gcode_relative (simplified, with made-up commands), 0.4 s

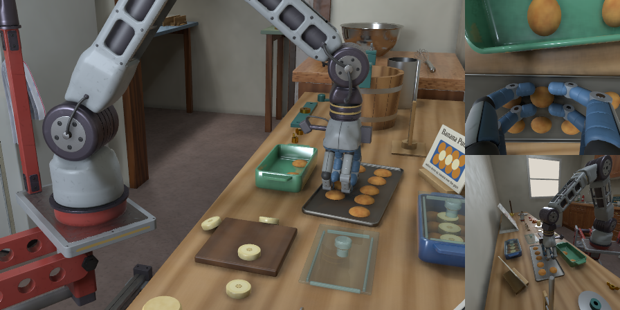R 690 -412 1, 1 0 -100, 88 48 1, 18, tips 19 -18 130, 18 16 130, -18 17 130, -18 -17 131. Base. Camera -67 -1044 422, 57 75 -34, 79 -61 -1

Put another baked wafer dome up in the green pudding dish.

G91 G1 X-0.3 Y1.5 Z29.2 A0.0 B0.0 C0.0 S15.5
